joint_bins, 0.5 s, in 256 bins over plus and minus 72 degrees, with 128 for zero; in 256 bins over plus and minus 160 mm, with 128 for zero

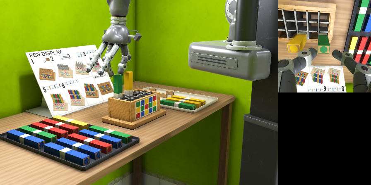R joints 7 32 43 118 -44 44 -66, 474 247 209, 3 6 -100, -37 93 4, 34, tips 0 -30 176, 30 123 158, 0 28 178, -30 124 158. Torso joints 837. Base. Camera -644 863 433, 82 -53 -24, -54 -84 0

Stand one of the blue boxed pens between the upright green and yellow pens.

121 117 133 139 132 123 142 58 128 128 128 128 128 128 128 128 128 128 128 128 128 128 128 128
